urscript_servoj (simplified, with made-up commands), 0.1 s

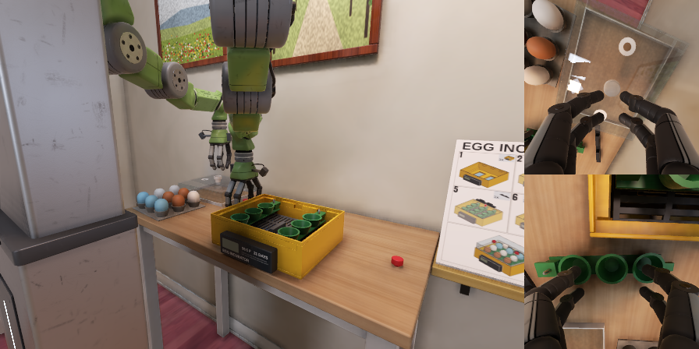R joints -43 5 41 34 151 96 10, 416 113 35, 0 0 -100, -100 -6 0, 87, tips 18 -51 147, 18 51 147, -18 50 147, -18 -51 147. L joints 18 3 60 26 146 107 -32, 537 346 124, 0 0 -100, 94 35 0, 22, tips 18 19 147, 18 -19 147, -18 -18 147, -18 19 147. Torso joints 847. Base. Camera -210 -439 320, 78 59 -21, 61 -79 0
right: servoj([-0.7478, 0.0946, 0.7086, 0.5945, 2.6315, 1.6767, 0.1797])
right: rq_move(80)
right: set_thumb([0.018, -0.051, 0.147])
right: set_index([0.018, 0.051, 0.147])
right: set_middle([-0.018, 0.050, 0.147])
right: set_ring([-0.018, -0.051, 0.147])
left: servoj([0.3139, 0.0473, 1.0474, 0.4514, 2.5439, 1.8747, -0.5569])
left: rq_move(211)
left: set_thumb([0.018, 0.019, 0.147])
left: set_index([0.018, -0.019, 0.147])
left: set_middle([-0.018, -0.018, 0.147])
left: set_ring([-0.018, 0.019, 0.147])
set_torso([0.847])
set_base([0.000, 0.000, 0.0000])

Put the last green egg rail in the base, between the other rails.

right: servoj([-0.7467, 0.1187, 0.6651, 0.5819, 2.6505, 1.6315, 0.1982])
right: set_thumb([0.018, -0.050, 0.147])
right: set_index([0.018, 0.051, 0.146])
right: set_middle([-0.018, 0.051, 0.147])
left: set_middle([-0.018, -0.019, 0.147])
